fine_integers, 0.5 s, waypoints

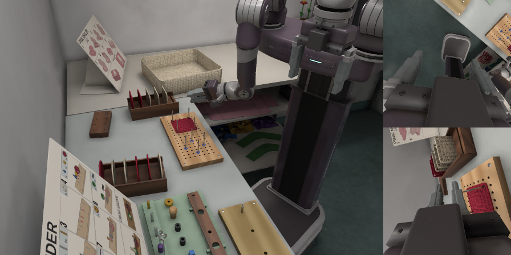R 325 -307 124, 37 -85 -37, -35 24 -90, 20. L 429 198 419, 0 0 -100, 0 -100 0, 94. Base. Camera 1049 457 718, -56 -59 -58, -73 68 1
32521,-30721,12401,-7920,23942,-16983,2013,42897,19764,41912,-31416,2,2,9400,0,0,0

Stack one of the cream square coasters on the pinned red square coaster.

33691,-38618,13423,-14000,28288,-12843,2013,42887,19725,41933,-31406,0,6,9400,-10,-1,0
